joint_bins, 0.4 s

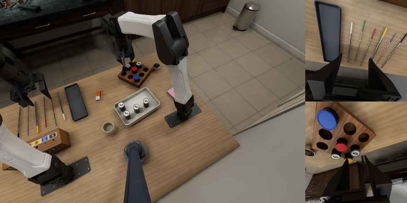R joints 22 24 81 58 101 32, 453 -156 97, 35 -7 -93, 21 98 0, 46. L joints 1 22 81 75 89 1, 397 293 110, 5 -1 -100, 0 100 -1, 75. Camera -102 -31 627, 43 -23 -87, -47 -88 0

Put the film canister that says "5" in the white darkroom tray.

126 139 114 132 128 128 155 128 128 128 128 128 128 255
